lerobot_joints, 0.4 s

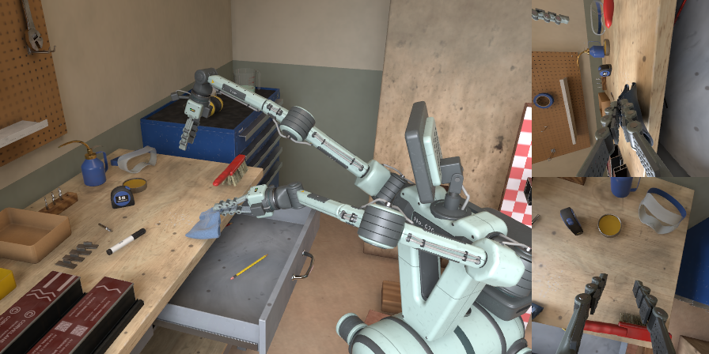R joints 132 27 105 31 47 86 -17, 545 -722 327, 25 -23 -94, -67 -75 0, 50. L joints 115 -19 -104 79 40 -46 -166, 556 -406 226, 69 -64 -33, -37 8 -93, 4. Torso joints 246. Camera 979 731 926, -40 -80 -44, -89 45 0
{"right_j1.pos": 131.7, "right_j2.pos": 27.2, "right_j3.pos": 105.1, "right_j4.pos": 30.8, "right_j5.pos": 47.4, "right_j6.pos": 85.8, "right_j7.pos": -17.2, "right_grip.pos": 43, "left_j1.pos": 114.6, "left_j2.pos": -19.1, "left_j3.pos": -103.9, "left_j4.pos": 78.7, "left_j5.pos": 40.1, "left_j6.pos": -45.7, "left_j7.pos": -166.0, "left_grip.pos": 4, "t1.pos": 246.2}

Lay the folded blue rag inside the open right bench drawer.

{"right_j1.pos": 131.7, "right_j2.pos": 27.1, "right_j3.pos": 105.1, "right_j4.pos": 30.9, "right_j5.pos": 47.4, "right_j6.pos": 85.6, "right_j7.pos": -17.2, "right_grip.pos": 43, "left_j1.pos": 114.8, "left_j2.pos": -18.9, "left_j3.pos": -103.6, "left_j4.pos": 78.8, "left_j5.pos": 40.6, "left_j6.pos": -45.9, "left_j7.pos": -166.1, "left_grip.pos": 5, "t1.pos": 246.3}
